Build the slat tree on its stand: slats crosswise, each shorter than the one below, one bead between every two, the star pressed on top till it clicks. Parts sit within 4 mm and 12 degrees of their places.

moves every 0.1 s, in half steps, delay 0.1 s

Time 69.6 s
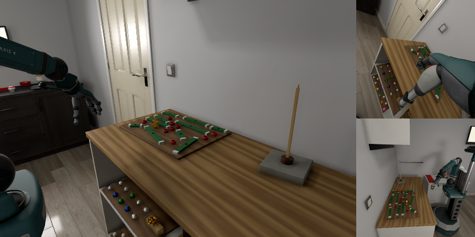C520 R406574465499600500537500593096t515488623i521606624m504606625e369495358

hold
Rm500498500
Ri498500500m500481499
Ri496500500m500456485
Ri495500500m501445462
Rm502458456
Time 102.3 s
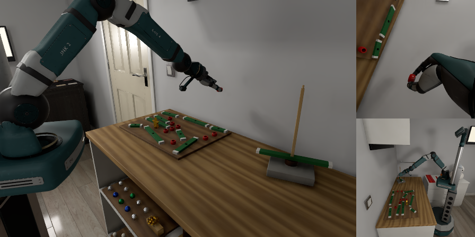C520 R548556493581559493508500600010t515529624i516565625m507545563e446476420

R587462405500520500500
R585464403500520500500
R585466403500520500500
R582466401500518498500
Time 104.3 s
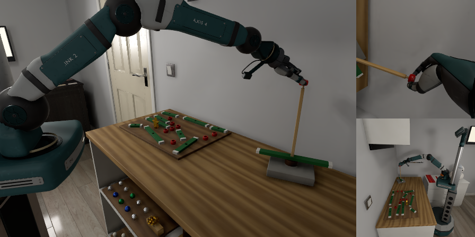C520 R599541433572558462547500588010t515529624i516565625m507545563e466488403

R498522502
R498532502
R500548500
R500572500
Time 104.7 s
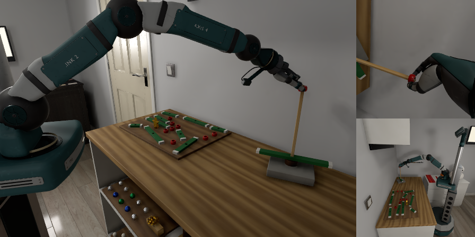C520 R599546433572558462547500588010t515529624i516565625m507545563e468490404

R500590502
R500598500
R500600500
R500600500
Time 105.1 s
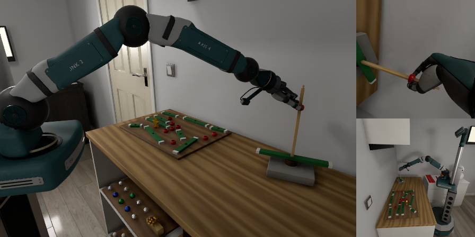C520 R599566433572558462547500588010t515529624i516565625m507545563e472498405

R498600502
R498600500
R500600500
R500596500
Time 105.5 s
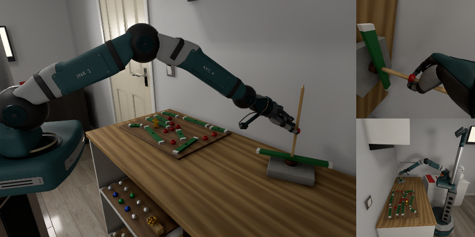C520 R599587432572558462547500588010t515529624i516565625m507545563e478509406

R500588500
R500564500
R500540500t502511497i501490497
R500516500t501504499i500497499
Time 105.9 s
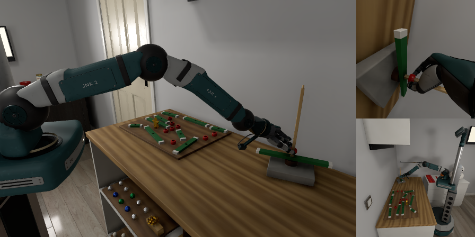C520 R599604432572558462547500588010t515529624i516565625m507545563e481519407

R498506500t500499500i500501500
Rt499497500i500503500
Rt500495500i501504500
Rt500491500i500508500m500499505
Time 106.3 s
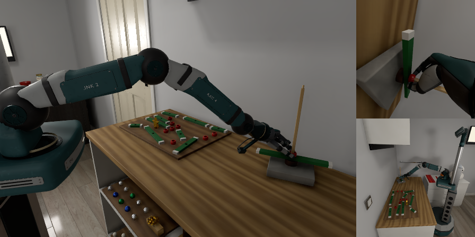C520 R599605432572558462547500588014t515527624i515568625m507545563e481519407

Rt500493500i500505500m500499506
Rt500496500m500500506
Rm500500506
Rm500500505
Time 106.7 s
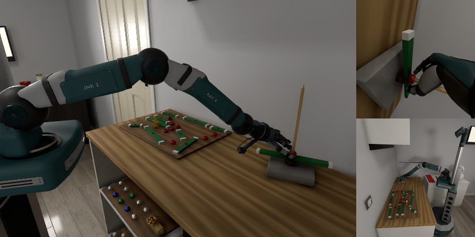C520 R599605432572558462547500588024t515520624i516574625m507544569e481519407

hold
Rm500500502
hold
R498498504
R488486509
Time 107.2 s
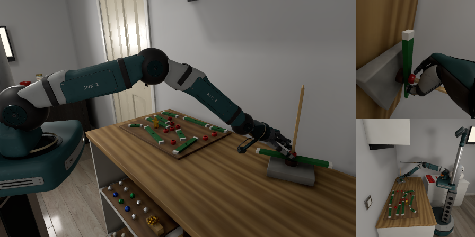C520 R599605432572558462547500588024t515520624i516573625m507544574e481519407

R475474513502498500500
R459474522508500502500
R444480531516502505500
R422490545527508512500
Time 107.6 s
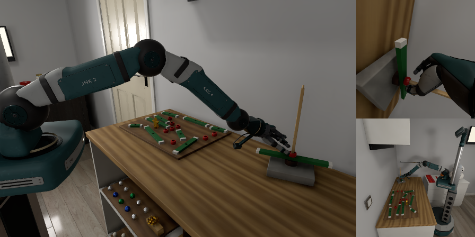C520 R592601437572560465546496589024t515520624i516573625m507544574e477510409

R405498556537510516500
R395502560543512520500
R392504564543514522500
R392504564543512522500
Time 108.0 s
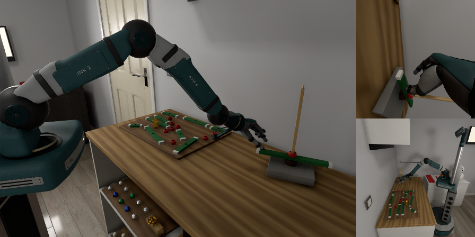C520 R571601448561576479554479581024t515520624i516573625m507544574e470498413

R392504564543512522500
R390504566541512524500
R390506566542512526500
R390506566540510528500
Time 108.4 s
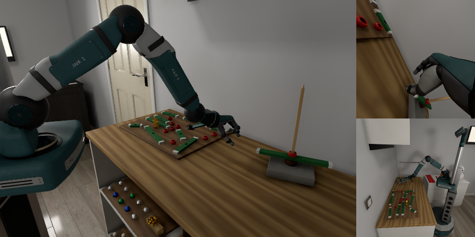C520 R547602463547588500565465567024t515520624i516573625m507544574e462490419

R390506568540510528500
R390508568538510530500
R392508568536510530500
R390508566536508532500
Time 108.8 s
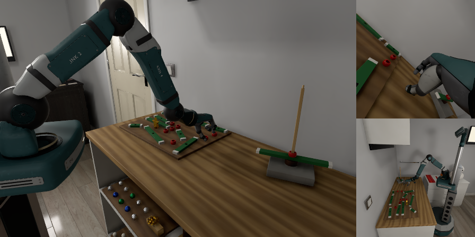C520 R524603477529593523578464551024t515520624i516573625m507544574e454486425

R390506568534508532500
R390506568532506532500
R390508568532506534500
R390510568530506536500
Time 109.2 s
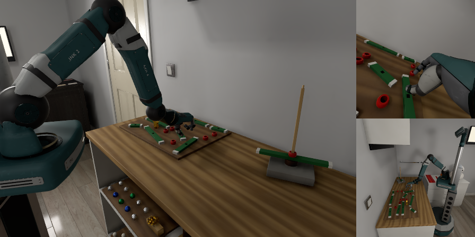C520 R500604491509589544588472539024t515520624i516573625m507544574e447485432

R390510566528506536500
R392510566526506537500
R398508564522504535500
R417506551518504529500
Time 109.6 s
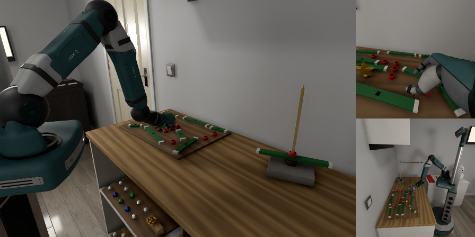C520 R476606506489579561595490530024t515520624i516573625m507544574e439486441

R440504536511502521500
R467502520507500512500
hold
R496500502
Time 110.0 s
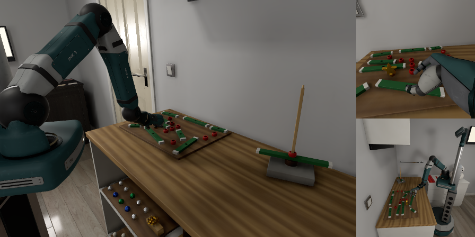C520 R466607512480572567596500528024t515520624i516573625m507544574e435487444

hold
R498502502
R498512508
R497522514500498500500
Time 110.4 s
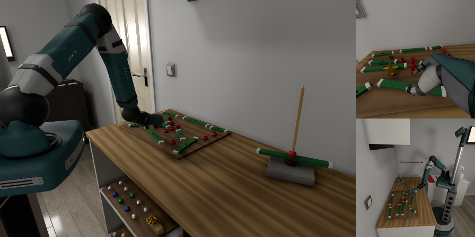C520 R465607513480572567596500529024t515520624i516573625m507544574e435488444

R495534518500496500500
R495540518
R497536512500498500500
R498528504
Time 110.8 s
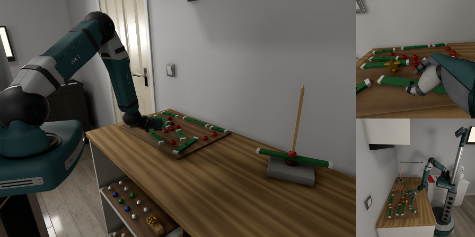C520 R464615516479572566595500530024t515520624i516573625m507544574e437495449

R500516498
R500506498t500506500i499496500
R500502500t500512500i499490500
R500502500i500490500
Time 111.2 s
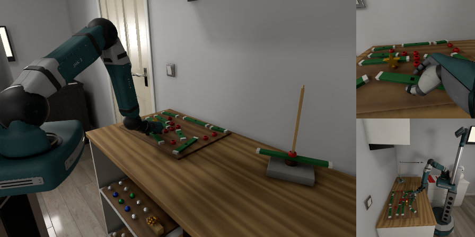C520 R464618516479572566595500531020t515523624i515572625m507544574e437497450

Rt500501500i500497500
Rt500503499i501496499m499500499
Rt501509497i502491497m500500497
Rt501515496i502487496
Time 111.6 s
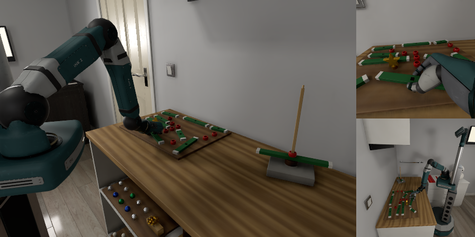C520 R464618517479572566595500531012t515528624i515566625m506544573e437497450

R500496500t501510497i501492498m500500497
R500482500t500505499i500496499m500500497
R502466496m500500497
R507456476500502498500m500500497
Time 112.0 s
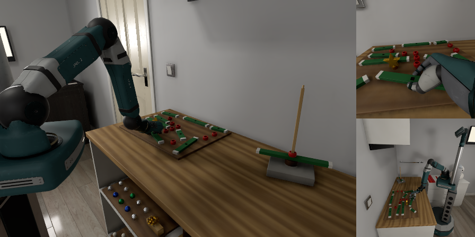C520 R464615517479572566595500531011t515529624i515566625m507544569e436494449

R513454455502506496500m500500497
R521456445504508496500
R529460442502510498500t501507499i501493499m500500497
R549454439502516498500t501509498i501491498m500500497
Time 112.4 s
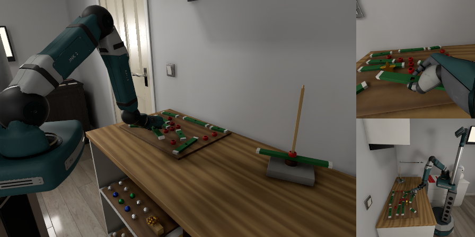C520 R468606507484571568596497526011t515529624i515566625m507544566e437486441

R568442436502520498500t501511497i501490497
R582436435500522500500t501512497i502488497m500501498
R588434435500524500500t501514496i502487496
R591434439500524500500
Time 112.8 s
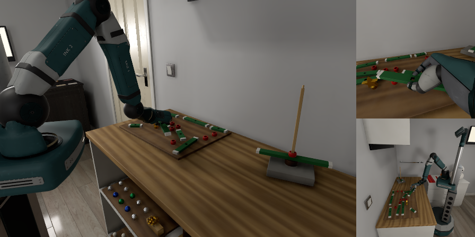C520 R483594494494571570599497512011t515529624i515565625m507545563e439475427

R593432441500522500500t501515496i502486496
R595432440498522500500
R595432438498522502500
R597432440500522502500
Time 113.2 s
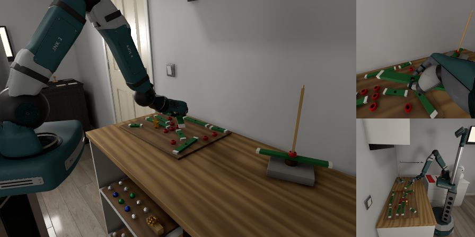C520 R502580482505571570600497496010t515530624i515565625m507545563e437468415

R597432442500522500500
R597432442500520500500
R597432442500520500500
R599432442500520500500
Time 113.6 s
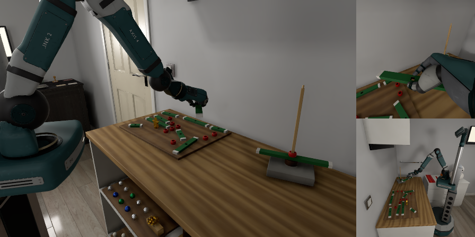C520 R523565471515571569598499480010t515530624i515565625m507545563e436465406

R599434442500518502500
R599436442500518502500
R599438440500518500500
R599440440500516500500
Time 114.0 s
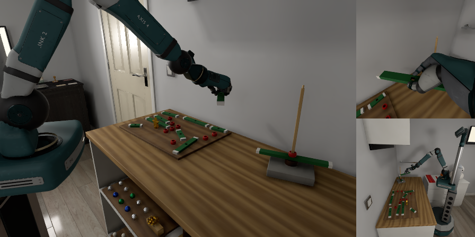C520 R544551460523571567595500467010t515530624i515565625m507545563e439465402

R601442440500516500500
R603446440500516500500
R605450440502516500500
R607456442502514500500
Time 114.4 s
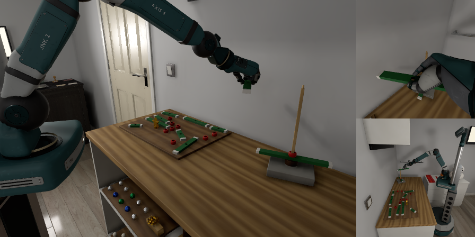C520 R566539448530571564590501457010t515530624i515565625m507545563e447469400

R609462442500514500500
R609476442500514500500
R605492444502512500500
R582510457502508498500
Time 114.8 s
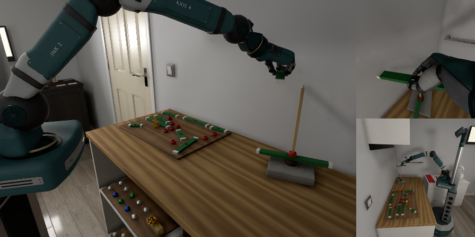C520 R589532436535571561586502448010t515530624i515565625m507545563e462481398

R555518473500506498500
R527512486
Rt501512497i502488497
Rt501507498i501493498
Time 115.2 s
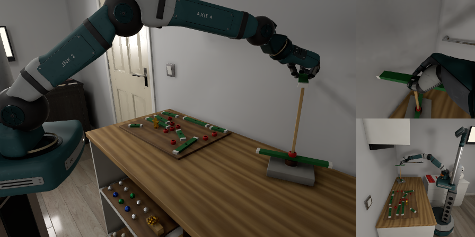C520 R599535432537571560584502445010t515530624i515565625m507545563e468488398

Rt501506499i501494499
R500502498
R500516498m500500501
R500528500498498500500
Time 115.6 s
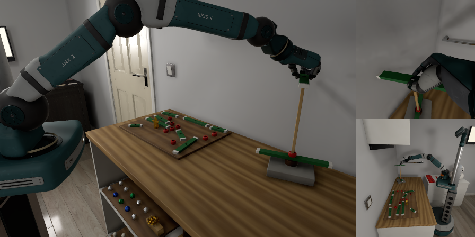C520 R599535431538571560584502445011t516529624i515566625m507545563e468488398

R500530502
R500524502
R500522500
R500522500
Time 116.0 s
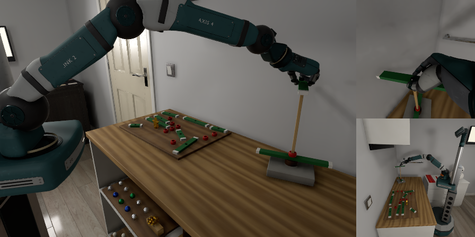C520 R599541432537571559584501446011t516529624i515566625m507545563e469489398

R500528498
R498542500t500507498i501493498
R500562502t500506498
R500582500
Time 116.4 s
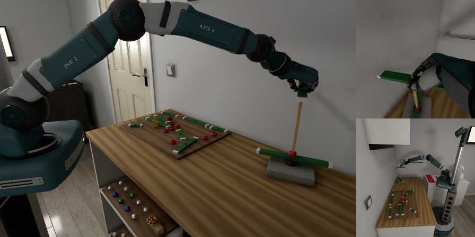C520 R599548431537571559584501446011t516530624i515566625m507545563e470492398

R500596500
R500596500t500507498i501491498
R498596500t500506499i500493499
R498596500
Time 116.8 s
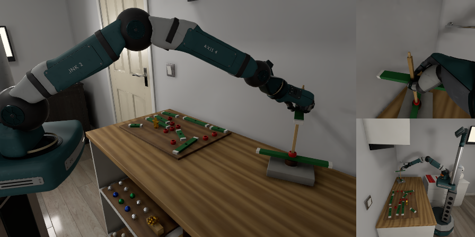C520 R599568431537572559584501446011t516530624i515566625m507545564e475499399

R500598500t500508498i501490497
R500596500t501509498i502488497m500500499
R500592498t501511497i502487496
R498584498t501512496i502486496
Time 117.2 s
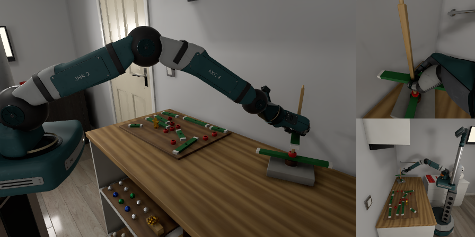C520 R599589432537572559584501446010t515530624i515566625m507545563e480510400

R500562500t501514496i502484496
R500538500t501510497i502488497
Rt500503499i500496499
R500504498t500499500i500501500
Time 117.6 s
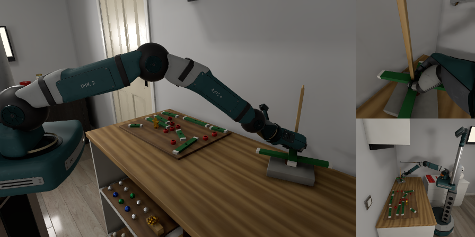C520 R599601432537571559584501446010t515530624i515566625m507545563e482517400

R500500500t500497500i500503500
R500500498t500495500i500505500
Rt500490500i500508500m500499505
Rt500492500i500505500m500498507
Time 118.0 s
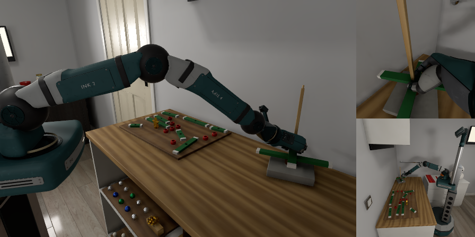C520 R599601431537572559584501446016t515526624i515571625m507545563e482517400

Rt500495500i500502500m500499508
Rm500500506
Rm500500505
hold
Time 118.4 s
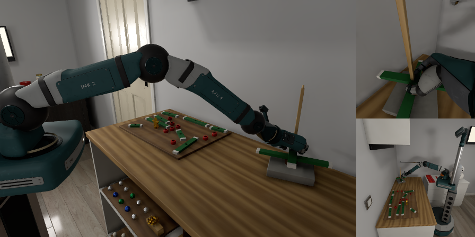C520 R599601431537571559584501446024t515520624i515574625m507544572e482517400

hold
R493488488500500500500
R487476481500502500500
R475474483
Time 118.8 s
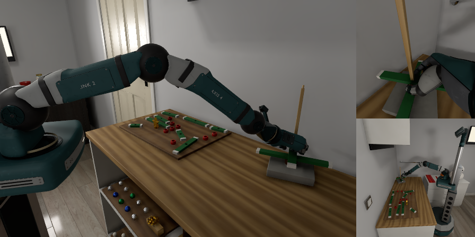C520 R598599430538572559584501445024t515519624i515574625m507543574e481513399

R462482496
R439488516498496500500
R416492531498492502500
R400496542498490502500
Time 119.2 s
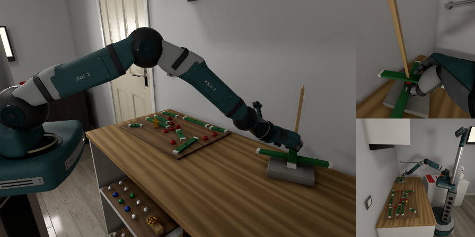C520 R588596430537572559585501447024t515519624i515574625m507543574e476501400

R392498546498488502500
R389502550498486502500
R389504554498484502500
R391506560498484502500
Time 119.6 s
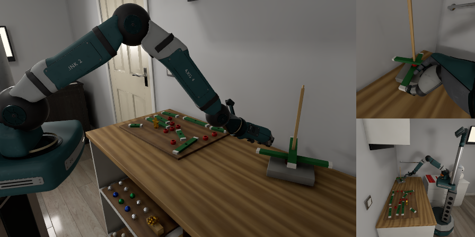C520 R565595439531573561589501454024t515519624i515574625m507543574e467490404

R391508562498482502500
R394510564498482500500
R394512566498480500500
R394514568498480502500
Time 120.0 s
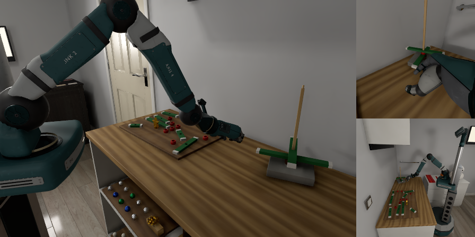C520 R542597451524574563594500465024t515519624i515574625m507543574e460484410

R396514570498478502500
R398516572498476502500
R398518574498476500500
R398520574498476500500
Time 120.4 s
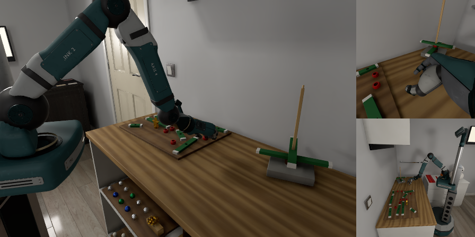C520 R520600464513575565598500480024t515519624i515574625m507543574e454482418

R400520576498474502500
R404520576498474502500
R412520571498476500500
R429516556500480500500
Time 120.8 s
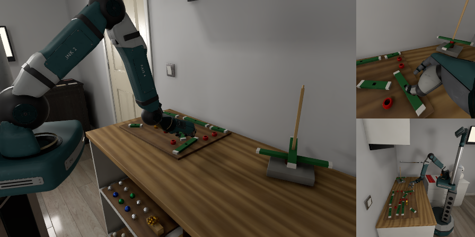C520 R499604479501576565600500498024t515519624i515574625m507543574e449483427

R450512541500486500500
R473506522
R491502511
hold
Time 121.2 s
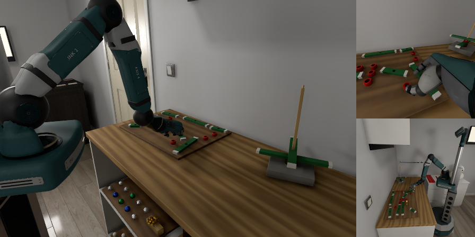C520 R490607486496577564600500507024t515519624i515574625m507543574e447484431

R498498502
R498500502
R498510508500498500500
R499524516
